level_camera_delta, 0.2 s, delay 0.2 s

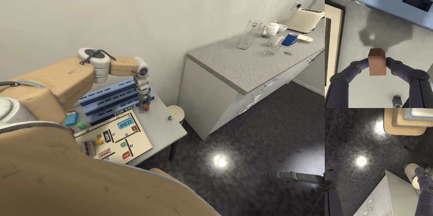R 391 384 11, 0 100 0, -88 0 48, 126, tips 0 -74 146, 0 74 147. L -113 604 487, 0 100 0, 62 0 79, 21, tips 0 17 145, 0 -21 146. Base. Head 29 52. Camera 663, 0 79 62, 100 0 0

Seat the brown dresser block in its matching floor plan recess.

R499500500t500500500i500500500 L484500465499427500485t500473486i500540478 B500500500 E499500
